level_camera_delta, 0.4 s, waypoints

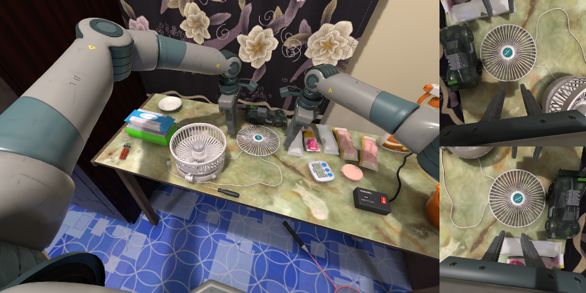R 260 564 540, -11 99 3, 29 0 96, 44. L 52 562 604, 11 99 -4, -30 0 -95, 43. Base. Head 17 48. Camera 608, 0 75 66, 100 0 0

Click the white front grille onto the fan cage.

R497508500500500500500 L502509499500500500500 B500500500
